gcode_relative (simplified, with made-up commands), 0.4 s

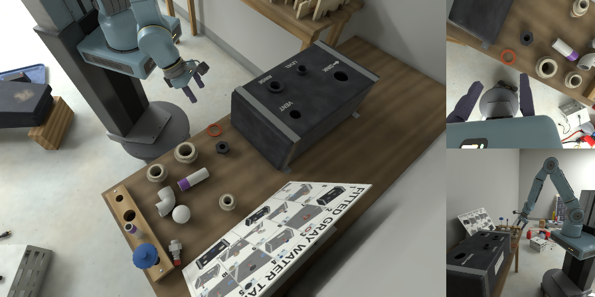R 458 -217 190, 49 -8 -87, 15 -97 17, 68. Camera 732 -648 729, -20 47 -86, 93 37 -1

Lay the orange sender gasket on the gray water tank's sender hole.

G91 G1 X2.6 Y-0.8 Z-30.2 A3.6 B-4.0 C-6.7 S68.0
